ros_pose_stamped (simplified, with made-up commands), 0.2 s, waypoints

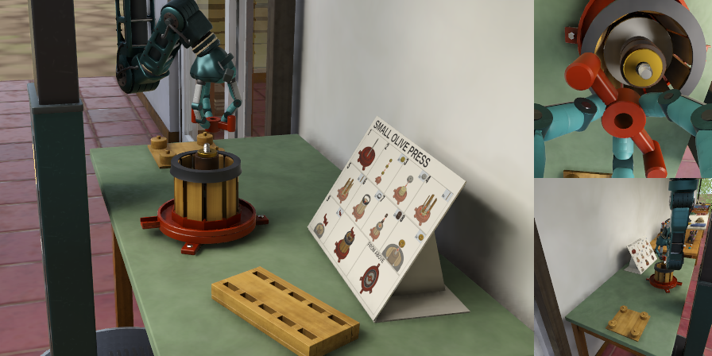R 205 -219 249, 0 0 -100, -91 41 0, 27, tips 0 -22 152, 21 12 152, -17 10 151. Base. Camera -221 -1804 723, 31 88 -35, 95 -32 3
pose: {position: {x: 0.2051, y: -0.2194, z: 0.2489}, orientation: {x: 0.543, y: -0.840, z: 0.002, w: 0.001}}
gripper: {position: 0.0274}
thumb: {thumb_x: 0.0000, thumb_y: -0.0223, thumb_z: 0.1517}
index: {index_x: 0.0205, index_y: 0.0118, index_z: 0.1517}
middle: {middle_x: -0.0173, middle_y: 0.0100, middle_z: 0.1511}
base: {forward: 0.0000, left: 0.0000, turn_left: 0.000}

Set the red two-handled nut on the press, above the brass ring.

pose: {position: {x: 0.1955, y: -0.2320, z: 0.2439}, orientation: {x: 0.543, y: -0.840, z: -0.001, w: 0.000}}
gripper: {position: 0.0133}
thumb: {thumb_x: 0.0000, thumb_y: 0.0106, thumb_z: 0.1318}
index: {index_x: -0.0172, index_y: -0.0100, index_z: 0.1229}
middle: {middle_x: 0.0137, middle_y: -0.0080, middle_z: 0.1296}
base: {forward: -0.0002, left: 0.0000, turn_left: 0.000}
